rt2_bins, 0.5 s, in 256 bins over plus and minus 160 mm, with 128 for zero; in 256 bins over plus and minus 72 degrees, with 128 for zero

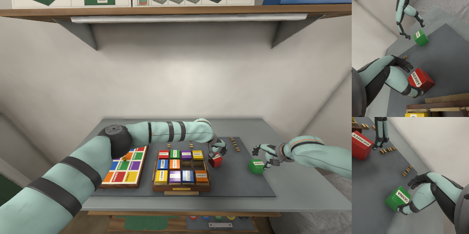R 502 -350 82, -1 0 -100, 100 7 -1, 58, tips 13 4 104, 20 74 105, 6 75 106. L 528 -165 74, -1 -1 -100, -44 90 0, 57, tips 12 -4 105, 20 -73 105, 6 -74 106. Base. Camera 158 3 538, 83 5 -56, 6 -100 -1

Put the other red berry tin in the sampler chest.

0 128 128 128 128 128 128 71 128 128 128 128 128 128 128 128 128 128 128 118 128 128 128 126 128 124 128 128 133 128 128 134 128 128 128 128
